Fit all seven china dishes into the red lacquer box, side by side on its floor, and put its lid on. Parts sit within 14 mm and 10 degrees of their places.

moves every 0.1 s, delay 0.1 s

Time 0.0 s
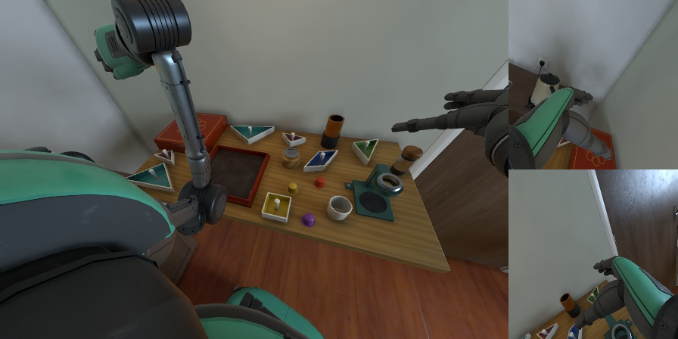C547 R578544319474547584590481539096t515488623i521606624m504606625r487607622l472604602e586594219 L441522357486541590599506512096t515512623i521394624m504394625r487393622l472396602e467588305 E533541

hold
R500497500e494500502 L500497499e508498497
R499489499e483498504 L499490499e522491492
R499481499e475491504 L499481498e530481486
R499474498501500500500e473484504 L499475498501500500500e531473484
R499471498e474481507 L499472498e529469486
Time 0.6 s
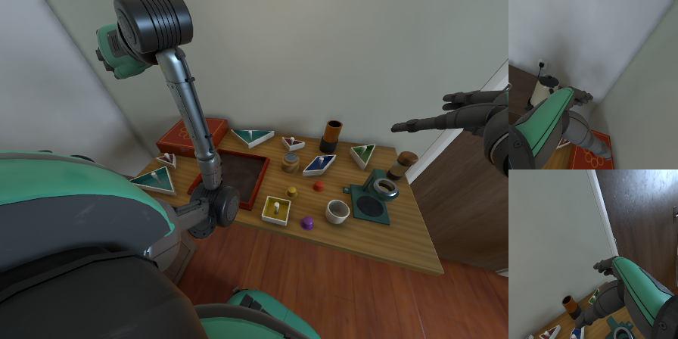C547 R571539317475546585591481538096t515488623i521606624m504606625r487607622l472604602e569594219 L435518357488541590599506511096t515512623i521394624m504394625r487393622l472396602e471584300 E533541

R499476499e479481505 L500476500e522472488
R500479501e482481503 L501478501e517474489
R501481502e484481501 L500481501e513476488
R500481501e484481500 L500481500e512476487
R500482500e484481500 L500481500e513476487
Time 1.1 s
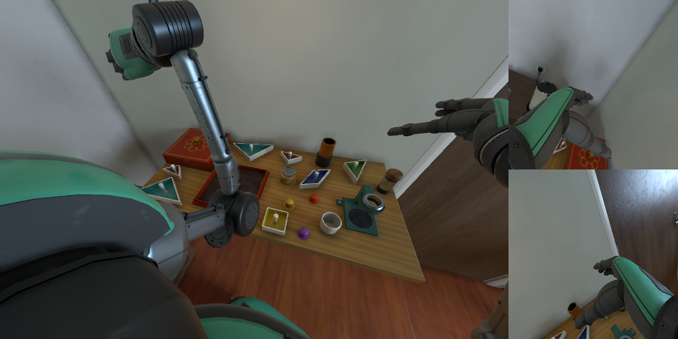C545 R575538324474546585591481538096t515488623i521606624m504606625r487607622l472604602e563594228 L438517363487541590599506511096t515512623i521394624m504394625r487393622l472396602e483580301 E533541

R500482500e482481501 L501481500e515474486
R500486500e479482499 L501486501e514477483
R500493501499500500500e479488498 L501493501499500500500e513483483
Re486495499 L500499501e509492489
hold
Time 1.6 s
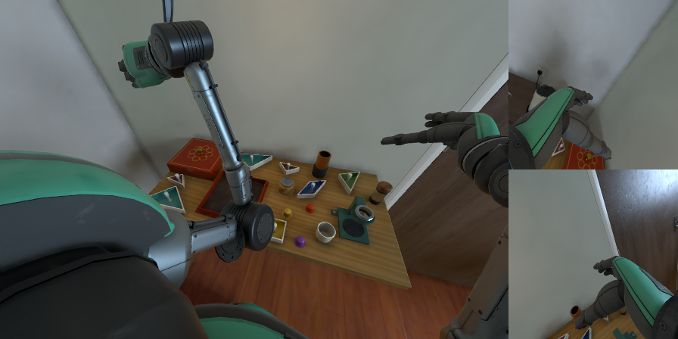C543 R582549325474547584590481539096t515488623i521606624m504606625r487607622l472604602e561603229 L445527364487542590599506511096t515512623i521394624m504394625r487393622l472396602e497586294 E533541

hold
hold
hold
B501502505
B503507518
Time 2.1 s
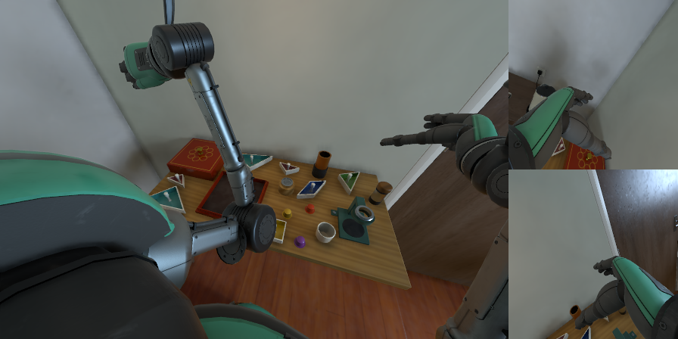C543 R581549326473547584590481539096t515488623i521606624m504606625r487607622l472604602e561604229 L444527364486542590599506512096t515512623i521394624m504394625r487393622l472396602e497587294 E533541

B506514535
B509520550
B512525560
B513528568
B512530571
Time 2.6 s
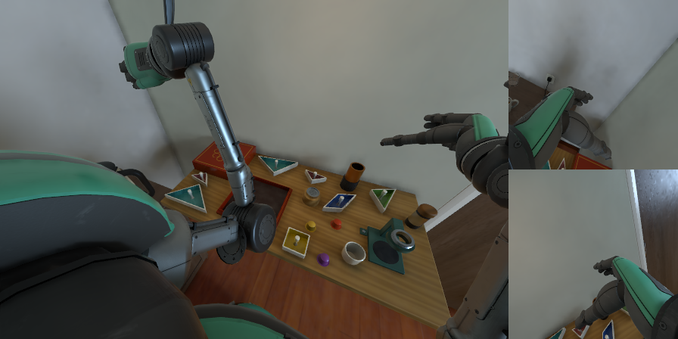C543 R569546338468547582587481545096t515488623i521606624m504606625r487607622l472604602e556600237 L429524367480542589598506519096t515512623i521394624m504394625r487393622l472396602e490583299 E533541

B512529570
B511526564
B509521554
B507516541
B505510525
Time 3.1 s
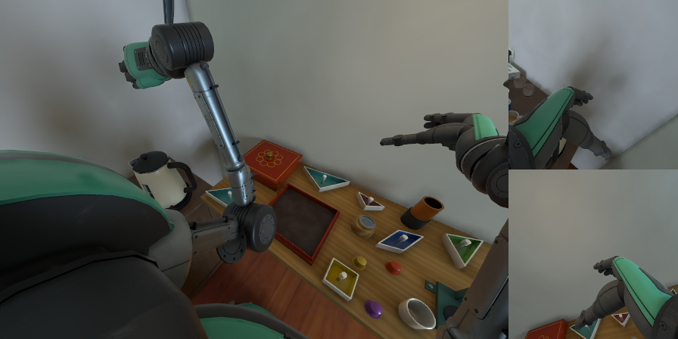C543 R575545329472547583589481541096t515488623i521606624m504606625r487607622l472604602e557599232 L437524364485542589599506514096t515512623i521394624m504394625r487393622l472396602e492582295 E533541

B502504510
hold
R502499497
hold
hold
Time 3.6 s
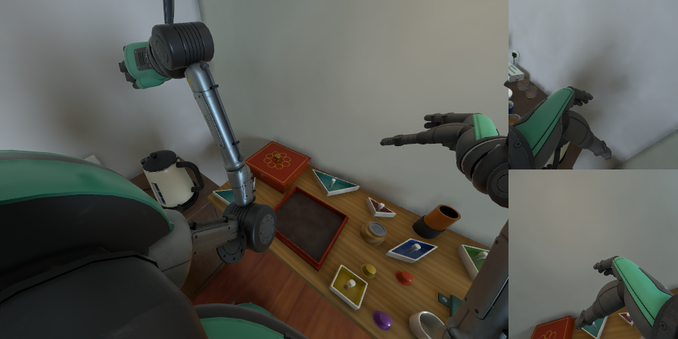C542 R580544328474547584590481539096t515488623i521606624m504606625r487607622l472604602e560599232 L443522367487542590599506512096t515512623i521394624m504394625r487393622l472396602e496582297 E533541

hold
hold
hold
hold
E496501
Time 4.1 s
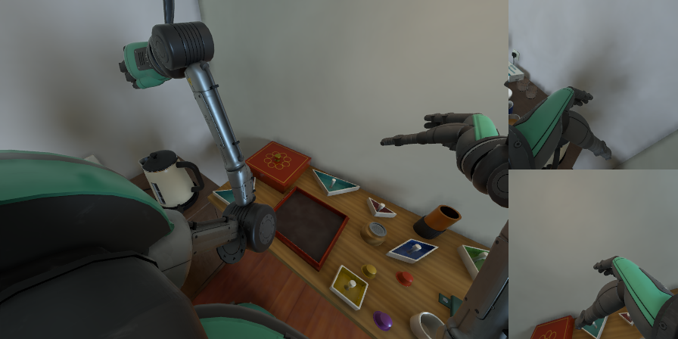C542 R581544328474547584590481539096t515488623i521606624m504606625r487607622l472604602e560599232 L443522367487542590599506512096t515512623i521394624m504394625r487393622l472396602e496582297 E533541

E476507
E446515
E419522
E409525
E423521
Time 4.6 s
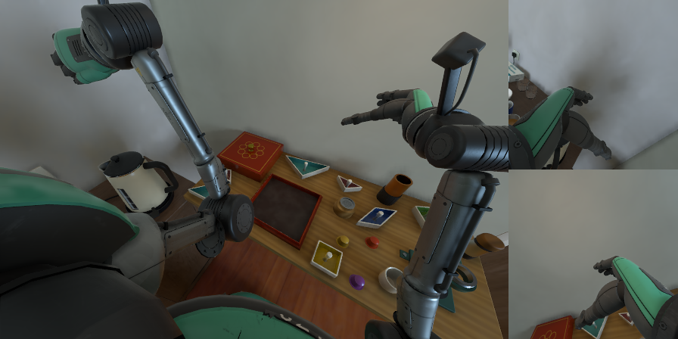C546 R562544340460547579583481553096t515488623i521606624m504606625r487607622l472604602e559599242 L421523355472542586596506528096t515512623i521394624m504394625r487393622l472396602e484582295 E517546

hold
hold
hold
hold
hold
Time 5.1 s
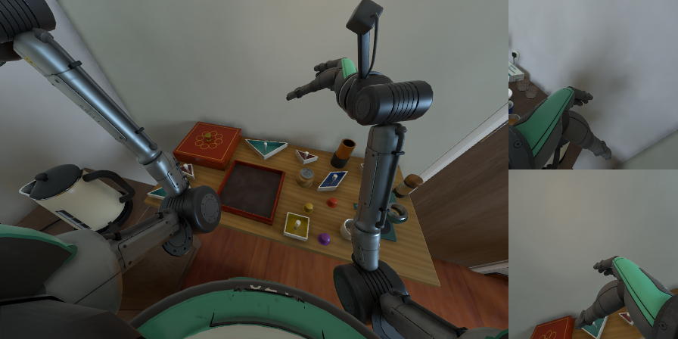C551 R532544352441547566566481573096t515488623i521606624m504606625r487607622l472604602e553599257 L391522331451542576585506552096t515512623i521394624m504394625r487393622l472396602e468582289 E508548

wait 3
Li501500500r500505501
Lm501500500r500528499l501515506
Li502500500m502500500r501560478l505546502
Lr502558452l507563477
Lr504533448l506546454
Lr502507467l504518458
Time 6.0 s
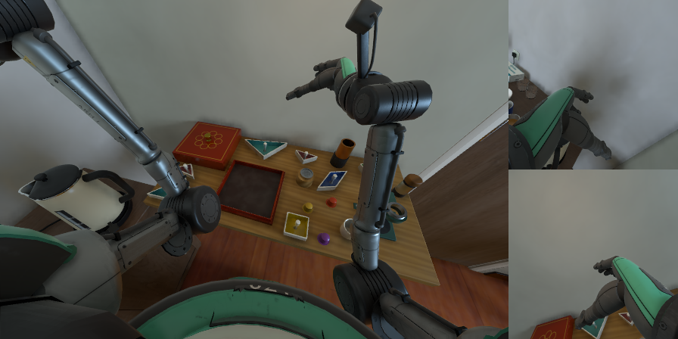C551 R531544352441547566566481573096t515488623i521606624m504606625r487607622l472604602e553599257 L390522331450542576585506552096t515512623i523395624m506394625r490458587l477455593e468582289 E508548

Ll500500480
Lr500500498l501500496
L500500500t500496501i500507501m500504500r500500499l500500497
Lt500490501i500513501m500510500e495502500
L501502500499502499500t500489501i501514501m500512500e491504500
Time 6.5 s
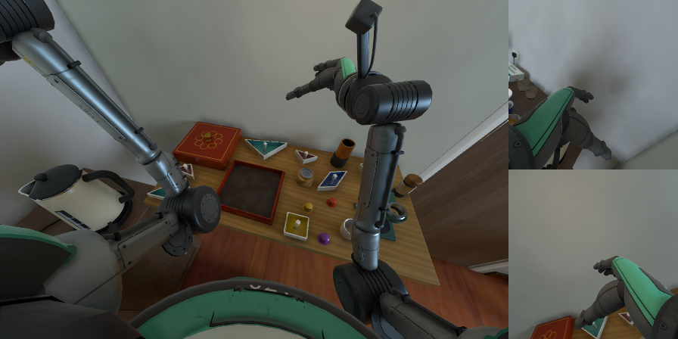C551 R531544352441547566566481573096t515488623i521606624m504606625r487607622l472604602e553599257 L390523331450542576585506552096t515510624i523399625m506396625r490460566l479462561e467582289 E508548

L501505500498505499500t500487500i501511500m500512500e491506498
L502509502497509498500t500488500i500511500m500512500e491507496
L502513504496512498500t500487500i500511500m500512500e488509496
L501516507494515498500t500487500i500511500m501512500e482510496
L500519512493517498500t500488500i500512500m501512500e475511495
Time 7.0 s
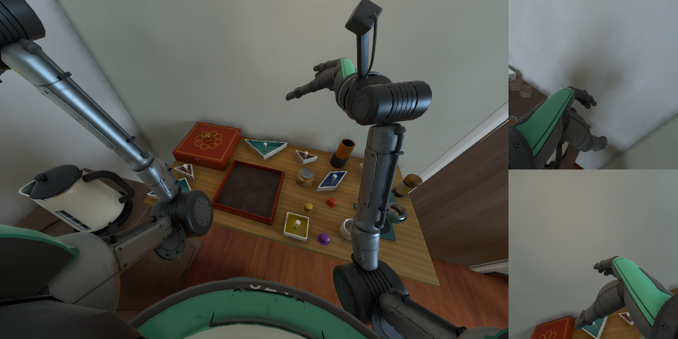C551 R531545352441547566566481573096t515488623i521606624m504606625r487607622l472604602e553599257 L392529333466548581593506536054t515488624i524421626m506418625r490460566l478461560e460587287 E508548

L499519515493518497500t500490500i500511500m500512500e470510494
L498520516493518498500t500491500i500506500m500507500e467510493
L498519517492518499500t500498500i500503500m500505500e466510492
L498519517492518499500t500497500m500503500e466508490
L498519517493518499500i500503500e467507488
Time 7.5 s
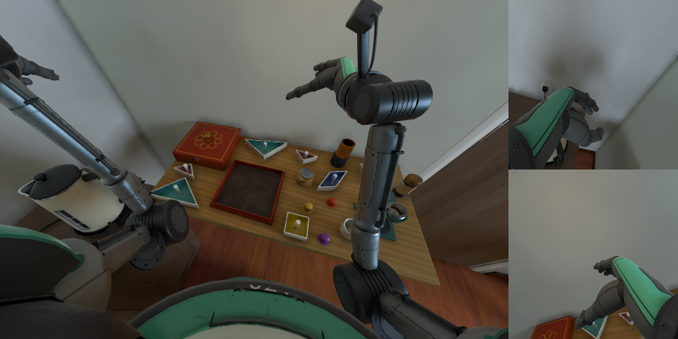C551 R531544352441547566566481573096t515488623i521606624m504606625r487607622l472604602e553599257 L392538341491559580600506507032t515478624i524431626m507430625r490460566l478461560e444591283 E508548

L499520515493518500500t500491499i499505499m500504499r500500498l501499499e467507485
L500520513492518500500t500499500i500501500m500501500r500501500l501500500e467506484
L502520511492518501500t499500500i500498500r500500501e475504486
L503519510493519501500t500502500r500500501e486503490
L504519508493519502500t500501500e488503490
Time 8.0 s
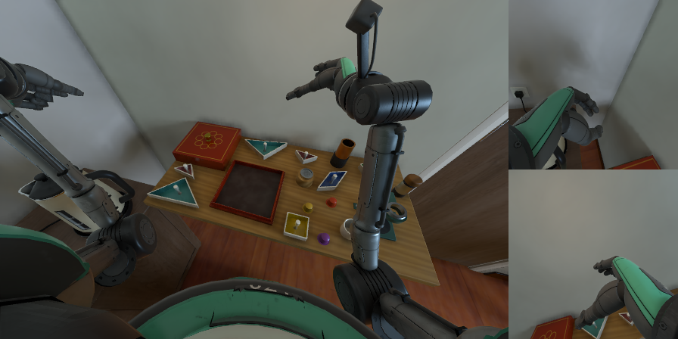C551 R531544352441547566566481573096t515488623i521606624m504606625r487607622l472604602e553599257 L393549347516569570596505474027t515474624i524432625m506432625r490460566l479461559e430594276 E508548

L505519506493518503500e489503490
L507520503493517503500e492504490
L508520501494518503500
L508519500494518504500
L510520499494518504500
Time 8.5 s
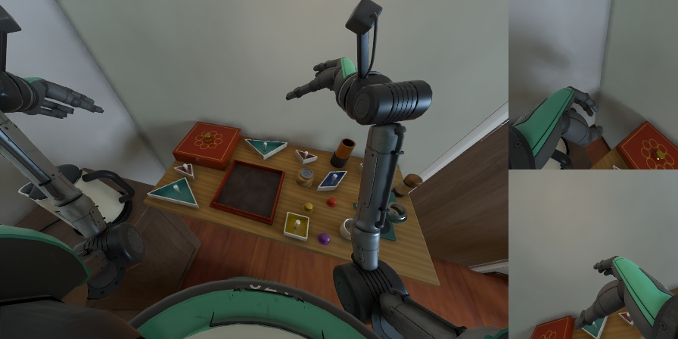C551 R531544352441547566566481573096t515488623i521606624m504606625r487607622l472604602e553599257 L397560349533578553582505443028t515474624i524431625m506432625r490460566l479461560e426596271 E508548

L511519497494517504500
L511519496494517505500
L512519495495518505500
L513520494495518506500
L513520493496518506500
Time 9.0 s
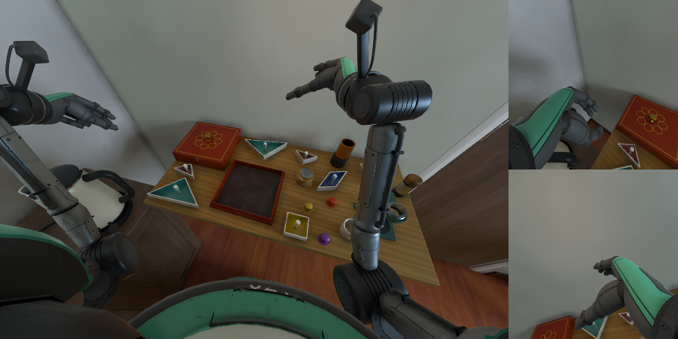C551 R531544352441547566566481573096t515488623i521606624m504606625r487607622l472604602e553599257 L404572346539587530556504417028t515474624i524431625m506432625r490460566l479461560e424598266 E508548

L514520492496518506500
L514520492496518506500
L515520492496518507500
L515520491497518507500
L515519491498518507500
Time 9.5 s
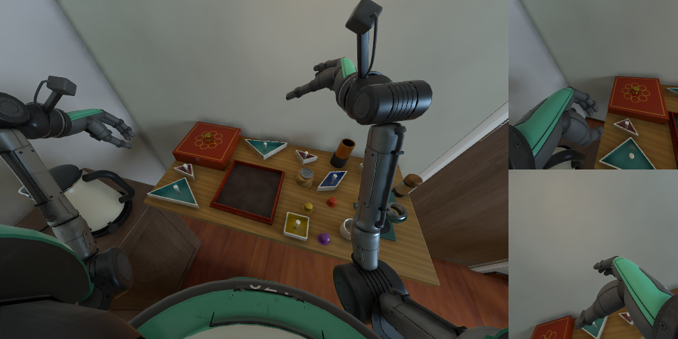C551 R531544353441547566566481573096t515488623i521606624m504606625r487607622l472604602e553599257 L411582341536592513529503404028t515474624i524431625m506432625r490460566l479461560e422600258 E508548

L515519491499517507500
L515520492499517507500
L515520492499518507500
L514520492499518507500
L514520493500518507500
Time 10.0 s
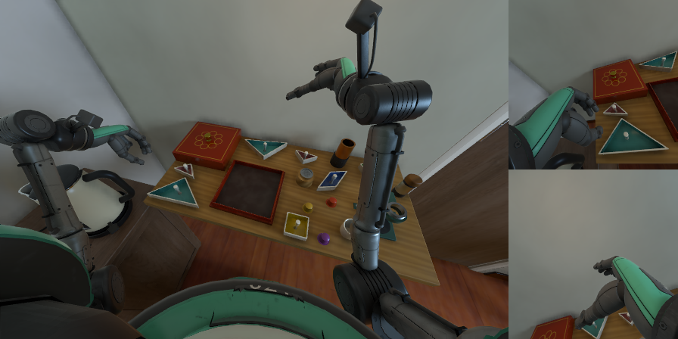C551 R531544353441547566566481573096t515488623i521606624m504606625r487607622l472604602e553599257 L418592336525597501496502400028t515474624i524431625m506432625r490460566l479461560e421601251 E508548

L514520493501518507500
L513520494501518507500
L513520495502517507500
L513520496502517507500
L512520496502518507500
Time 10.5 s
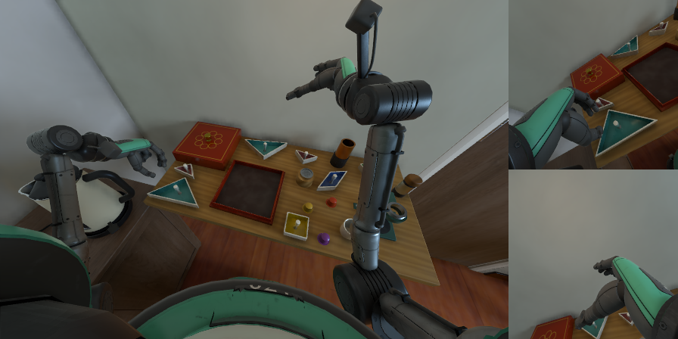C551 R531544353441547566566481573096t515488623i521606624m504606625r487607622l472604602e553599257 L425604333512599497464501407028t515474624i524431625m506432625r490460566l479461560e420602244 E508548

L510519497503517506500e499500493
L509517498503515505500
L507513499502511504500
L505508500502508503500
L502504500
